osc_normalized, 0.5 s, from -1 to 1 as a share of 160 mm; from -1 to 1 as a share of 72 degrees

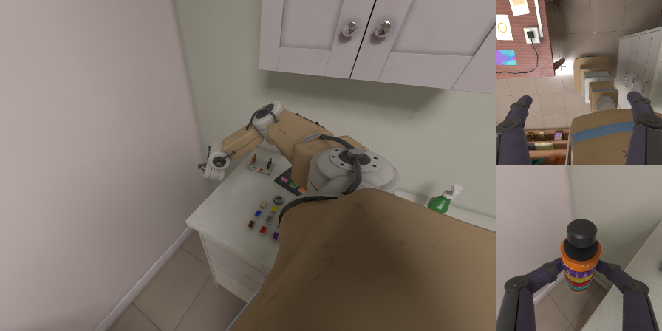R 530 -562 97, 61 -59 -52, -73 -68 -7, 36, tips 0 -26 145, 0 27 146. L 304 166 456, 0 0 -100, 0 -100 0, 126, tips 0 75 146, 0 -74 147. Base. Head -61 38. Camera 58 -77 611, 38 -68 -62, -87 -49 0

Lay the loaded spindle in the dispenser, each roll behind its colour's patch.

[-0.152, -0.194, 0.018, 0.184, -0.084, -0.178, 0.66, 0.000, 0.000, 0.000, 0.000, 0.000, 0.000, -0.002, -0.001, 0.001, 0.000, 0.000, 0.000, -1.00, 0.000, 0.000, 0.000, 0.000, 0.000, 0.000, 0.000, 0.000, 0.000, 0.000, 0.000]
